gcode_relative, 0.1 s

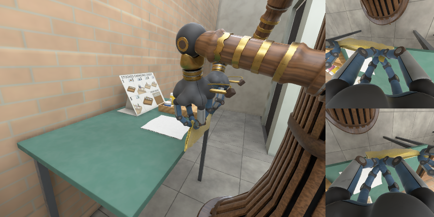R 312 23 164, 2 34 -94, 74 62 25, 2, tips 0 -13 178, 10 -1 175, -1 9 175, -15 5 177. L 321 211 164, -2 -34 -94, -67 70 -24, 7, tips 0 15 177, 11 3 176, -1 -12 177, -13 -3 176. Base. Camera 181 715 378, 45 -84 -31, -87 -49 4

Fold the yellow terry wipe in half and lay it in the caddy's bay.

T1 G91 G1 X3.0 Y-23.3 Z-0.2 A0.1 B0.1 C0.2 S0.0
T2 G91 G1 X2.6 Y-23.6 Z-0.3 A0.1 B0.0 C0.3 S0.0
